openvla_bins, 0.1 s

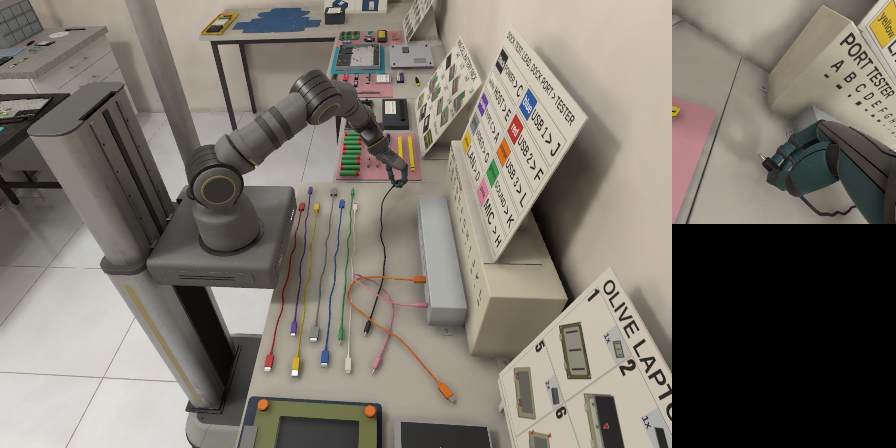R 179 -125 1206, 8 71 70, 80 37 -48, 6, tips 13 30 104, 19 49 105, 5 49 105. Base. Camera 776, -5 -74 -67

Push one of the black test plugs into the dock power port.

128 131 125 129 138 137 0 128 128 128 128 128 128 128 128 128 128 128 128
